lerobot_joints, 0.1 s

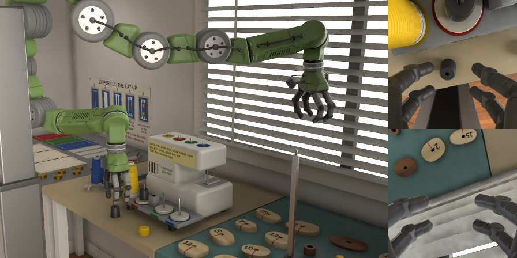R joints 32 63 19 21 143 120 38, 643 -528 332, 10 0 -99, 34 94 4, 54, tips 18 -35 135, 18 35 134, -18 34 134, -18 -35 135. L joints -68 -24 42 79 139 120 -79, 205 -103 71, 0 0 -100, -27 -96 0, 49, tips 18 33 147, 18 -33 147, -18 -33 147, -18 33 147. Torso joints 836. Base. Camera -566 -1278 606, 67 71 -22, 73 -68 1
{"right_j1.pos": 31.6, "right_j2.pos": 62.8, "right_j3.pos": 18.7, "right_j4.pos": 20.7, "right_j5.pos": 142.6, "right_j6.pos": 119.6, "right_j7.pos": 38.3, "right_grip.pos": 43, "right_thumb_x.pos": 18.5, "right_thumb_y.pos": -35.0, "right_thumb_z.pos": 134.6, "right_index_x.pos": 18.4, "right_index_y.pos": 34.6, "right_index_z.pos": 134.2, "right_middle_x.pos": -18.4, "right_middle_y.pos": 34.2, "right_middle_z.pos": 134.1, "right_ring_x.pos": -18.4, "right_ring_y.pos": -34.6, "right_ring_z.pos": 134.8, "left_j1.pos": -67.6, "left_j2.pos": -24.4, "left_j3.pos": 42.4, "left_j4.pos": 79.2, "left_j5.pos": 139.0, "left_j6.pos": 120.4, "left_j7.pos": -78.9, "left_grip.pos": 39, "left_thumb_x.pos": 18.4, "left_thumb_y.pos": 32.7, "left_thumb_z.pos": 146.7, "left_index_x.pos": 18.4, "left_index_y.pos": -32.5, "left_index_z.pos": 146.6, "left_middle_x.pos": -18.4, "left_middle_y.pos": -32.7, "left_middle_z.pos": 146.9, "left_ring_x.pos": -18.4, "left_ring_y.pos": 32.7, "left_ring_z.pos": 146.8, "t1.pos": 835.6, "forward.pos": 0.0, "left.pos": 0.0, "turn_left.pos": 0.0}

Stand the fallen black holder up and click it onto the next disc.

{"right_j1.pos": 31.6, "right_j2.pos": 62.7, "right_j3.pos": 18.8, "right_j4.pos": 20.7, "right_j5.pos": 142.5, "right_j6.pos": 119.6, "right_j7.pos": 38.2, "right_grip.pos": 43, "right_thumb_x.pos": 18.5, "right_thumb_y.pos": -35.0, "right_thumb_z.pos": 134.6, "right_index_x.pos": 18.4, "right_index_y.pos": 35.1, "right_index_z.pos": 134.9, "right_middle_x.pos": -18.4, "right_middle_y.pos": 34.1, "right_middle_z.pos": 134.2, "right_ring_x.pos": -18.4, "right_ring_y.pos": -34.4, "right_ring_z.pos": 134.8, "left_j1.pos": -67.7, "left_j2.pos": -25.2, "left_j3.pos": 41.7, "left_j4.pos": 80.3, "left_j5.pos": 139.6, "left_j6.pos": 118.9, "left_j7.pos": -77.4, "left_grip.pos": 37, "left_thumb_x.pos": 18.4, "left_thumb_y.pos": 30.7, "left_thumb_z.pos": 146.7, "left_index_x.pos": 18.4, "left_index_y.pos": -30.5, "left_index_z.pos": 146.6, "left_middle_x.pos": -18.4, "left_middle_y.pos": -29.7, "left_middle_z.pos": 146.9, "left_ring_x.pos": -18.4, "left_ring_y.pos": 30.7, "left_ring_z.pos": 146.8, "t1.pos": 835.5, "forward.pos": 0.1, "left.pos": 0.0, "turn_left.pos": 0.0}
